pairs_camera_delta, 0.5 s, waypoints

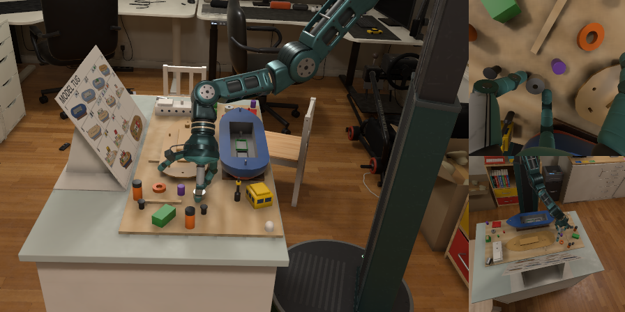R -97 80 1206, -12 85 52, -8 -53 85, 97, tips 0 -46 153, 99 57 134, -9 5 153. Base. Camera 716, 6 -86 -51

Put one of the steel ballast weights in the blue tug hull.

position x=+0 y=+0 z=+0 rotation rx=-0.1 ry=+0.0 rz=+0.0 grip=-8 thumb thumb_x=+0 thumb_y=+12 thumb_z=+0 index index_x=+1 index_y=+0 index_z=+0 middle middle_x=+0 middle_y=+0 middle_z=+0 | base forward=+0 left=+0 turn_left=+0.0
